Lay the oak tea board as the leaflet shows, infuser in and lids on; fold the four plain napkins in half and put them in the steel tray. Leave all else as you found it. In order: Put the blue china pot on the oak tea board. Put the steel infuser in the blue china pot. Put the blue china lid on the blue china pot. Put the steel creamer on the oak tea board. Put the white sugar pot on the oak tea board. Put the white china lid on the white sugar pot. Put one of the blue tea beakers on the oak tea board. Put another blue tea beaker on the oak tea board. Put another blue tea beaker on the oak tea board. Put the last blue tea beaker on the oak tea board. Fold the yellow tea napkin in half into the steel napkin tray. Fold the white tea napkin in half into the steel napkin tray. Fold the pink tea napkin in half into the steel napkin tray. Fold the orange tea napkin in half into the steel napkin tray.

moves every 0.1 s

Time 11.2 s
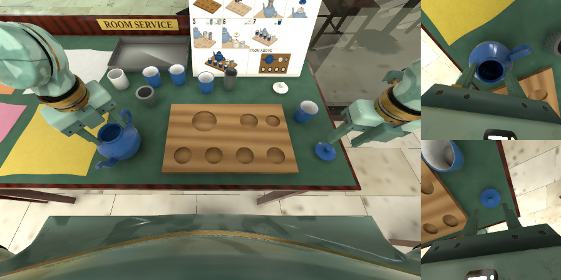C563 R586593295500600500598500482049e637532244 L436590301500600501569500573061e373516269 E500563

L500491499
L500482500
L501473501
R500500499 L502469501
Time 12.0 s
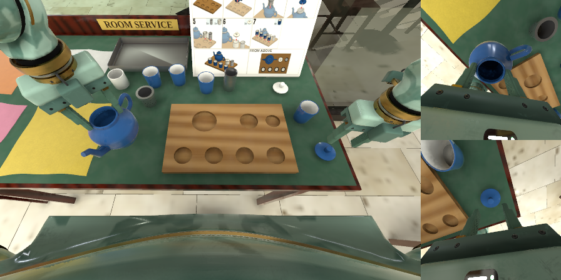C563 R586593295501600500598499482049e637532244 L441575303500600500578500563061e376508270 E500563

L521497508500516499500
L522498508501516499500
L522499507501516500500
L521498507500516500500
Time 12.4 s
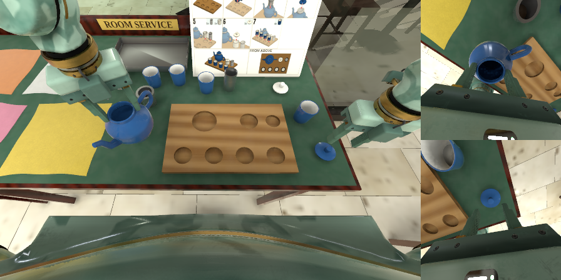C563 R586593295501600500598499482049e637532244 L450575306500600500591500542061e383507278 E500563

L521498507500515500500
L522498508500515500500
L522498508500516500500
L522499507500516500500
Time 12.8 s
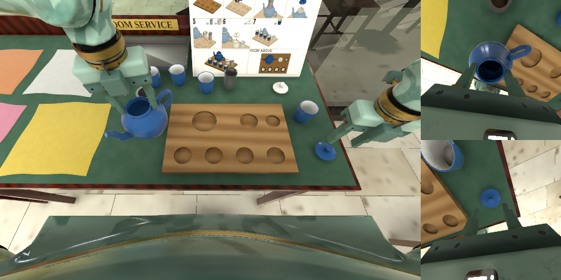C563 R586593295501600500598499482049e637532244 L460575309500600500598500520061e391506286 E500563

L521499507500516500500
L521498507500516500500
L521498508500516499500
L521498508500515499500
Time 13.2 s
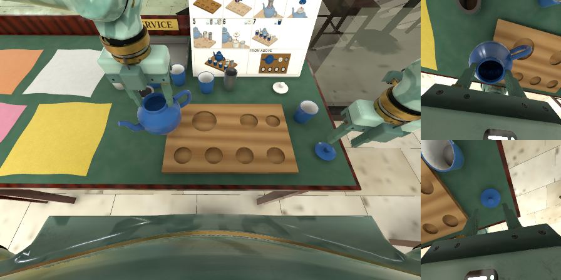C563 R586593295501600500598499482049e637532244 L468575312500600499600500499061e399507293 E500563

L522498508501515500500
L522498507501516500500
L522498507500516500500
L521499508500516500500
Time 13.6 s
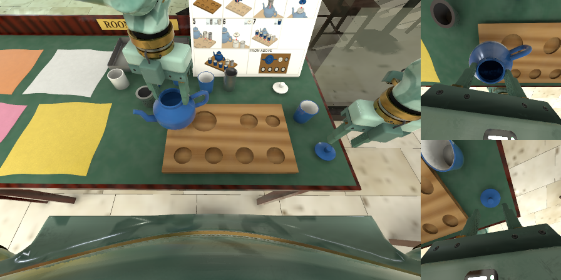C563 R586593295501600500598499482049e637532244 L477575316500600500597500476061e407509298 E500563

L521499508500516500500
L521498507500516500500
L522497507500515500500
L522498507500515500500
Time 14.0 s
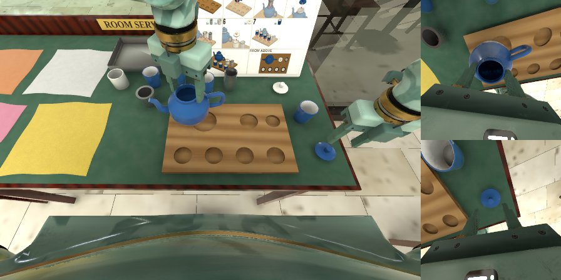C563 R586593295501600500598499482049e637532244 L488575319500600499587500451061e416511302 E500563

L521499507500515499500
L518501506500515499500
L513507504501510500500
L507513502501505500500
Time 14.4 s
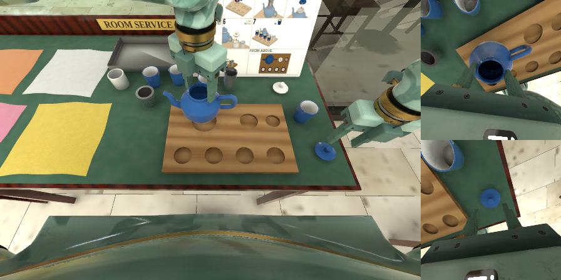C563 R586593295501600500598499482049e637532244 L495578322500600500577500436061e424514305 E500563

L503516501500502500500
L500515500
L500508499
hold
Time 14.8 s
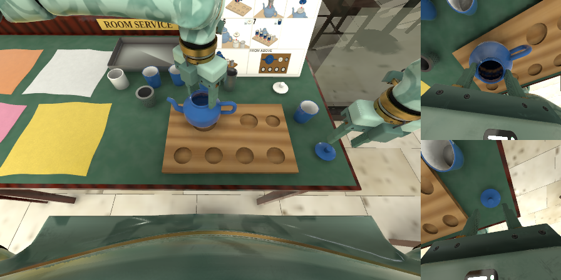C563 R586593295500600500598500482049e637532244 L495583322500600499576499435061e425519306 E500563

L500498499
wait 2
L500499499
L501501498
L502502498
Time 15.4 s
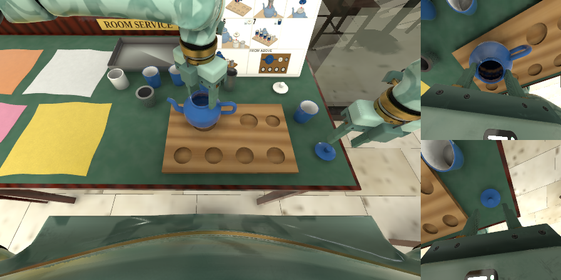C563 R586593295500600500598500482049e637532244 L496584322500600500576499435061e425519306 E500563

L503503498
L502503498
L501504499
L500504499
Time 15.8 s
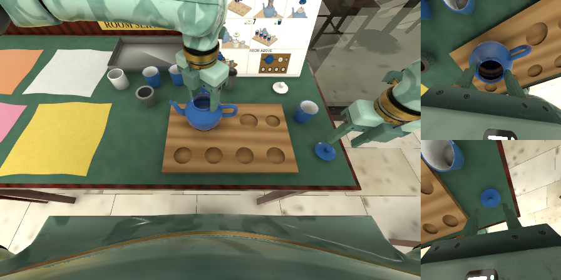C563 R586593295500600500598500482049e637532244 L497586321500600500576499435061e426520307 E500563

L499503499
L499502499
L500502500
hold
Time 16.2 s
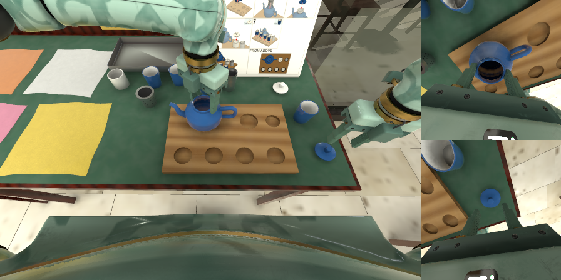C563 R586593295500600500598500482049e637532244 L496588321500600499576499435061e426522307 E500563

hold
hold
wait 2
L499497498
hold
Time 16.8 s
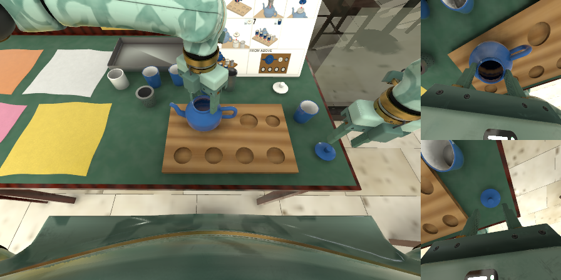C563 R586593295500600500598500482049e637532244 L496588321500600500576499435061e425522307 E500563

L500498499
hold
hold
L500499499
L500500499
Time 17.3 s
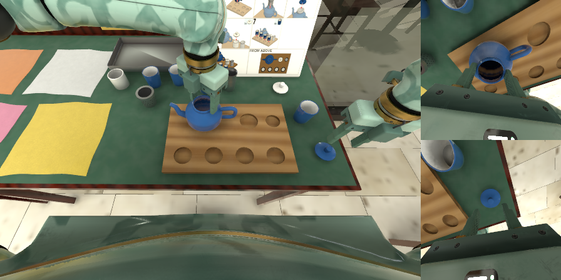C563 R586593295500600500598500482049e637532244 L496588321500600499576499435061e426522307 E500563

L500501499
L500501499
hold
hold
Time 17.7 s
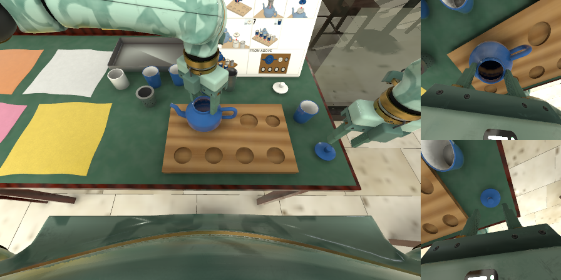C563 R586593295500600500598500482049e637532244 L497588321500600500576500435061e426522307 E500563

L500501500500500500522
hold
hold
hold
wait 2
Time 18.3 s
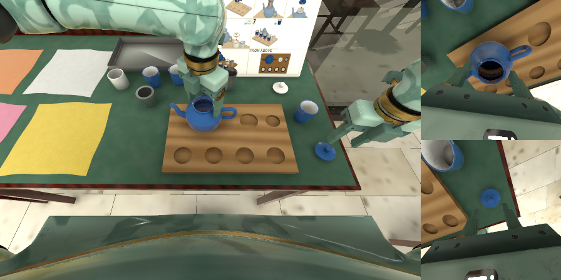C563 R586593295500600500598500482049e637532244 L497589321500600500576500435083e426522307 E500563

R500501500500500500489 L499490499
R500502500 L499480500
R500503500 L497473501
R500504500 L492473503
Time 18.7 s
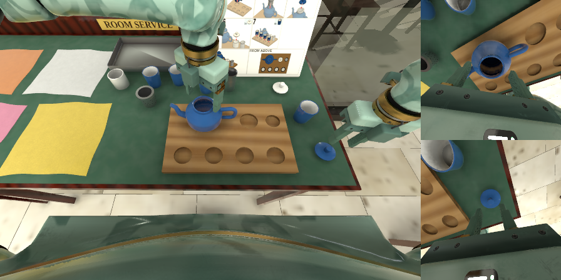C563 R586594295500600500598500482038e637532244 L496583321500600500576500435083e425518306 E500563

R500504500 L480481508500499500500
R500504499 L469490513500498500500
R499505500 L462497516499498500500
R499505500 L459499517499498501500
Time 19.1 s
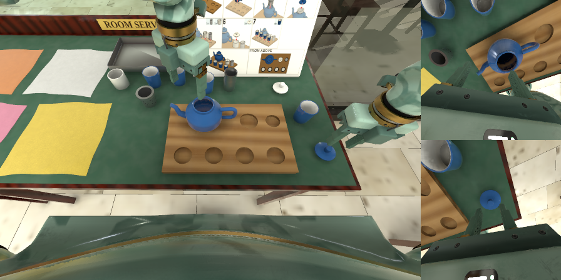C563 R586596295500600500598500482038e636533245 L484576327501600500578499437083e415515303 E500563

R500505500500500501500 L459501517500498501500
R500505499 L459501516500498500500
R500505499 L459501516500498500500
R500505500 L459500517500498501500
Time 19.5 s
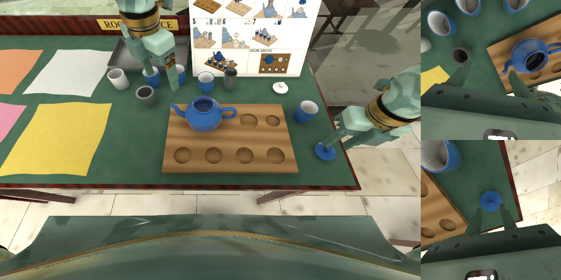C563 R586599295500600500598500482038e636533245 L467577334501600499579499439083e403518299 E500563

R500505500 L459500517500498501500
R500505500 L461502516500498500500
R500504500 L467508513501498500500
R500504500 L475515510501498501500
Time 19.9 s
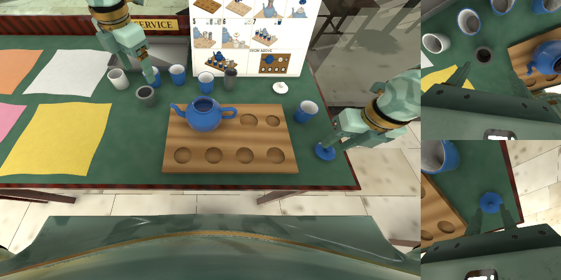C563 R586601296500600500598500482038e636533245 L451578341501600500581499442083e395521294 E500563

R500504500 L486522505500499501500
R501503500 L494525502
R500503500 L498525500
R500503500 L500521500
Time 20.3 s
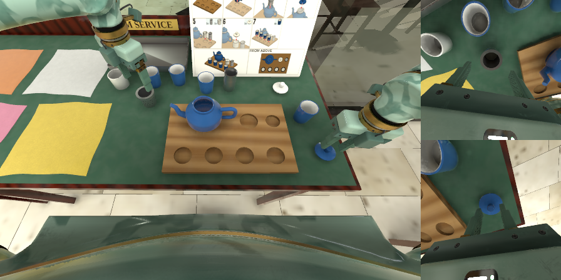C563 R586603296500600500598500482038e636534246 L447589343500600499582500442083e393527294 E500563

L500512499
L500503499
hold
hold
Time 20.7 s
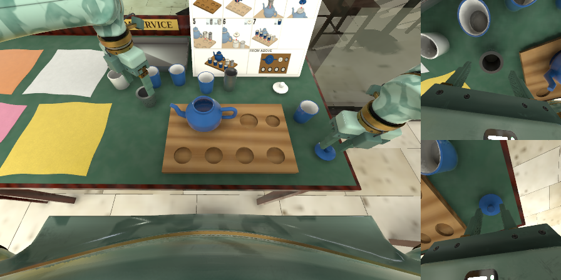C563 R586603296500600500598500482038e636534246 L447592343500600500582500442083e393529294 E500563

R500501500 L501503501
R500503499 L502506501
R500505499 L502509501
R500506499 L501511501
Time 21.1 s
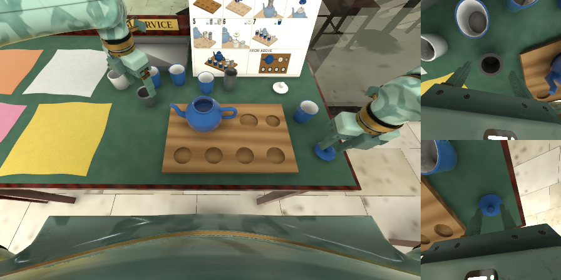C563 R586605296500600500598500482038e636534246 L447594343500600499582500442083e394530295 E500563

R500505499 L500511501
R499505499 L500511500
R499504499 L500509500
R500504500 L500507500
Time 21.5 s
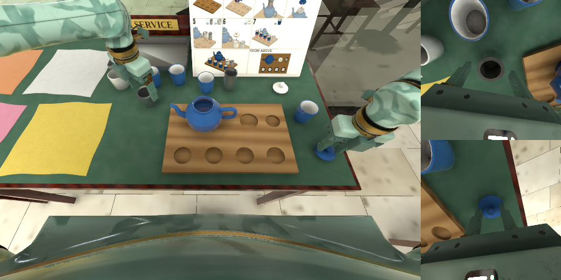C563 R586607296500600500598500482038e636534247 L448599344500600500582500442083e394533295 E500563

L500504499
hold
R500499499
hold
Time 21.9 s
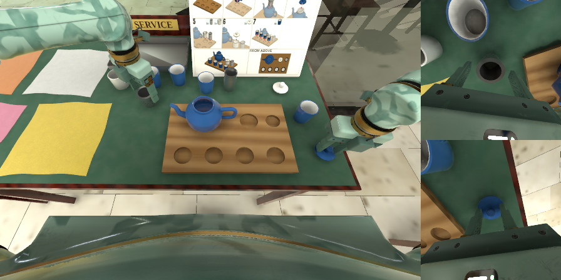C563 R586608296500600500598500482038e636534247 L448600344500600500582500442083e394534295 E500563

hold
hold
R500500500500499500495 L500499500501500500495
hold
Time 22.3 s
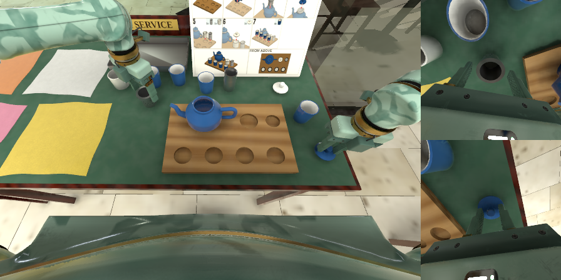C563 R586608296500600500598500483033e636534247 L448600344500600500582500442078e394534295 E500563

R500499499500500500495 L500499500500500500495
R500499499
R500499500500500500495 L500500499500500500495
R500500500
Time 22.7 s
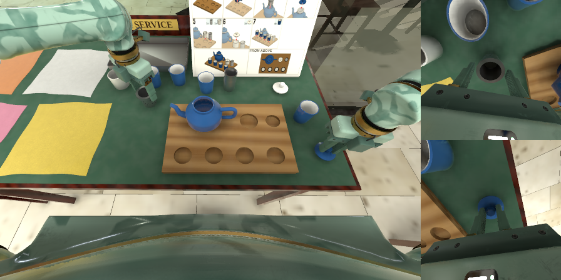C563 R586607296500600500598500482023e636534247 L448600344500600500582500442068e394534295 E500563

R500500500500500499495 L500500499500500500495
hold
R500500499501500500495 L500499500500500500495
hold
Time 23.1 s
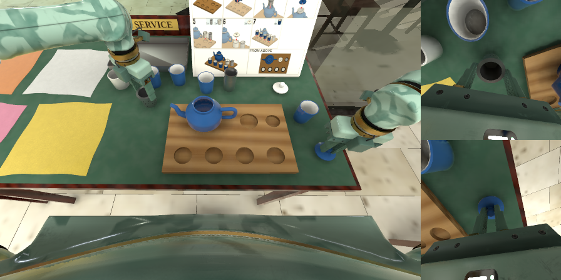C563 R586608296500600501598500482017e636534247 L448600344500600500582500442058e394534295 E500563

L500499500500500500495
hold
R500500499499500500495
L500499499500500500505
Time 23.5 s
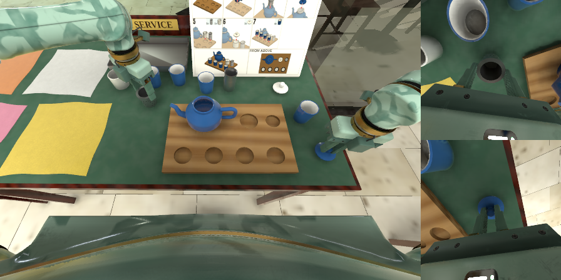C563 R586608296500600500598500483017e636534247 L448600344500600500582500442058e394534295 E500563

R500499500500500500500
hold
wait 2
R500495499 L500491500
R500490499 L500481500
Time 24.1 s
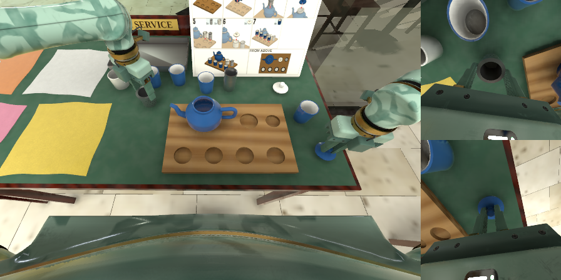C563 R586607296500600500598500482017e636534246 L448599344500600500582500442058e394533295 E500563

R500487499 L501472499
R499485499 L502468498
R499482500 L507466496
R500480500 L512466494
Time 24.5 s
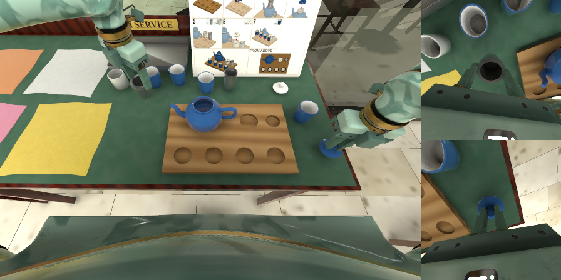C563 R586601296500600500598500483017e636533245 L449586343500600500582500442058e394526295 E500563

R499478500 L518467492
R496478500 L523469490
R493479501500499500500 L525472489
R491481501500498500500e498491509 L527476488
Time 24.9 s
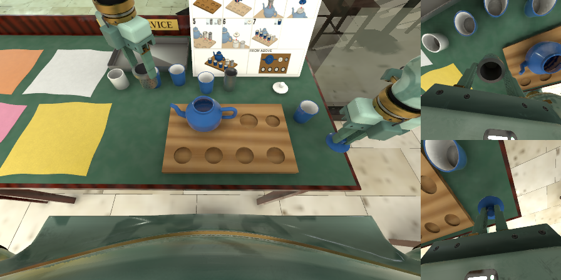C563 R584591296500600500599500483017e636532246 L458573339500600500582500442058e399517296 E500563

R488482501500497500500e497489511 L529482486500501499500
R486483502500496500500 L531488485500502499500
R483485502500495500500 L533493484500503500500
R482486503500496500500 L535497484500503500500
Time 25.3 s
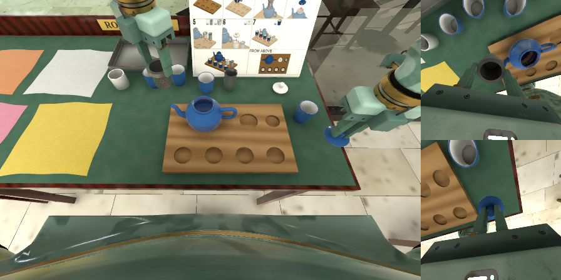C563 R578585297500600500599500489017e635528252 L471568333500600500580500440058e407512299 E500563

R483486502500496500500 L536499483500503499500
R484487502500496501500 L536499482500503499500
R485488502500496501500 L535499483
R486489502500497500500 L534499484500502500500
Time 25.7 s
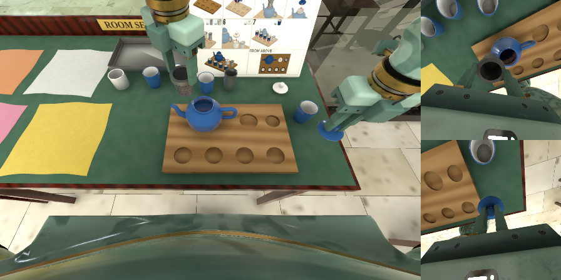C563 R571579298500600500600500495017e632524259 L486568326500600500578500437058e417509302 E500563

R488491501500497500500 L529501486500502500500
R489491501500497500500 L523503489500502499500
R490492501 L513508493e509509505
R491494501500498500500 L505512497
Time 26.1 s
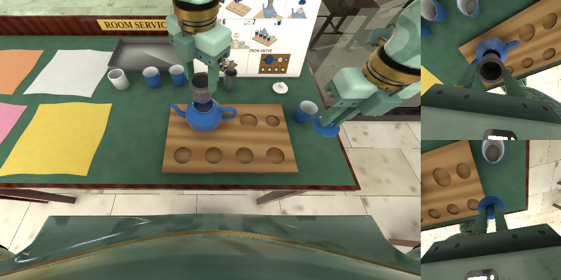C563 R567576299500600500600500498017e629521263 L496569321500600500576500435058e425510304 E500563

R495496501 L500510499
hold
hold
R500500499
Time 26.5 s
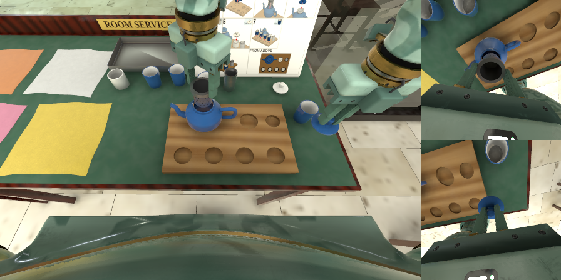C563 R565574299500600500600500500017e629520264 L496572320501600500576499435058e425511304 E500563

L500500500
L500502500501500501500
L500505499
L500508498
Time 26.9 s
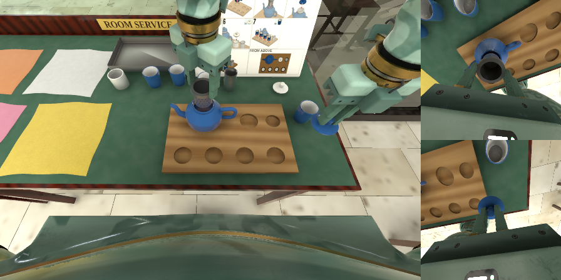C563 R565575299500600500600500500017e629520264 L496573320500600501576501435058e425512305 E500563

L499511499
L499512500
L500511499
L500510499
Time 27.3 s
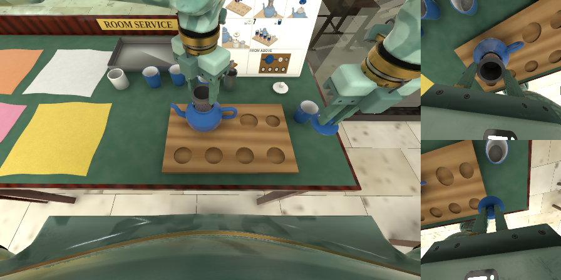C563 R565575299500600500600500500017e629520264 L496578320500600501576501435058e425515305 E500563

L500510499
L500510500
L500509500
L500507500
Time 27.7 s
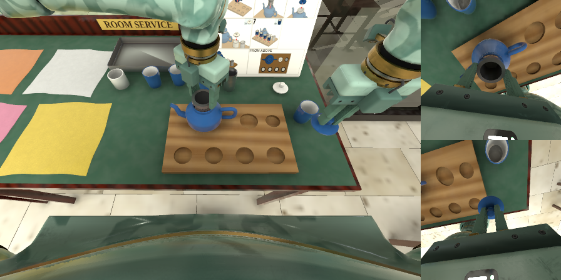C563 R565575299500600500600500500017e629520264 L496582320500600500576500435058e425518306 E500563

L500506499
L499506499
L499505499
L500504500
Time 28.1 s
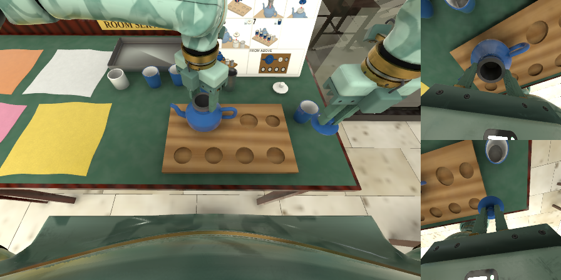C563 R565575299500600500600500500017e629520264 L496585320500600501576500435058e425519306 E500563

L500503500
hold
L500500499
hold
hold
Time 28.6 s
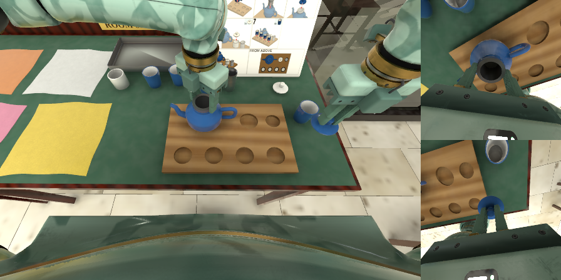C563 R565575299500600500600500500017e629520264 L496586320500600501576500435058e425520307 E500563

L500500500500500500526
hold
hold
hold
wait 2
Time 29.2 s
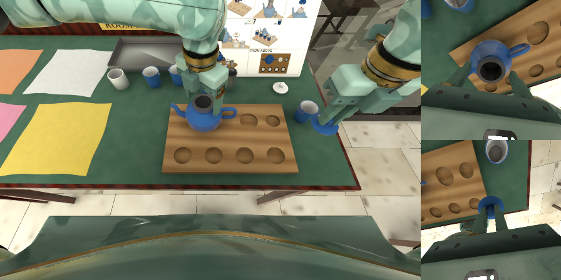C563 R565575299500600500600500500017e629520264 L496586321500600501576500435084e425520307 E500563

R493499502 L500489499
R487498504500499500500 L499478500
R481497505e487491517 L494473503
R478497507500498501500 L487475506500499500500
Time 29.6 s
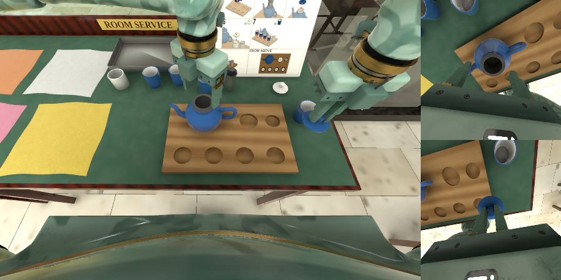C563 R559574301500600500600500501017e625519269 L494578321500600501576501435084e424516306 E500563

R474496509 L476484512500497500500
R471496509500498500500 L466493518500495500500
R469495510501497500500 L460499522499495500500
R469495510501497500500 L459499522500495500500
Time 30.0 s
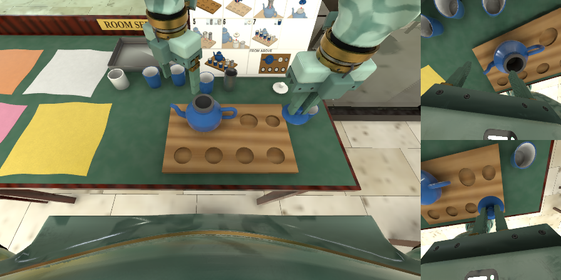C563 R549573305500600500600500504017e617515280 L482575328500600500580500440084e414514302 E500563

R469496510500498500500 L459500521500494501500
R469496510500498501500 L459500521500494501500
R469497510500497501500 L459500522500495500500
R469498510 L459499522500495500500
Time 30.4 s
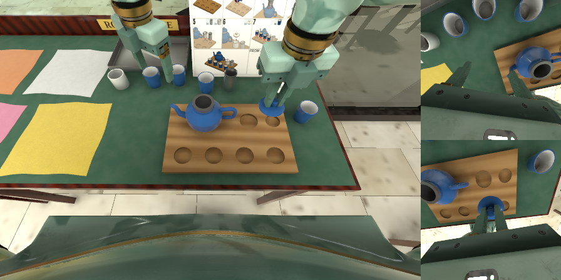C563 R534571310500600500600500508017e605513290 L463575340500600500585500447084e404517299 E500563

R469498509501498500500 L459499522500494500500
R469499509501498500500 L459499522500494501500
R468500509501498500500 L460499521500495501500
R468500509500498501500 L460500521501495500500
